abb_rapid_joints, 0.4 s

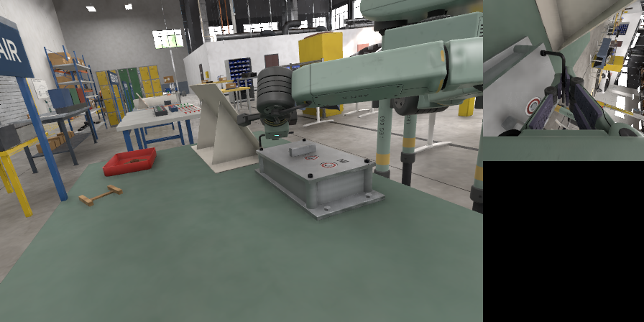R joints -43 103 89 106 18 73 -6, 552 -240 979, -61 -61 -50, -36 -35 87, 4. Torso joints 614. Base. Camera 1071 246 1139, -60 -74 -30, -75 65 -12
MoveAbsJ [-43.3,102.6,89.1,106.2,18.3,73.3,-6.3], vmax, fine, tool0;
g_MoveTo 4.0;
Set_torso [613.6];
Set_base [0.0,0.0,0.0];

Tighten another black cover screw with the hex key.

MoveAbsJ [-43.3,102.8,88.7,106.2,18.1,73.5,-6.5], vmax, fine, tool0;
g_MoveTo 0.0;
Set_base [-0.1,0.0,0.0];
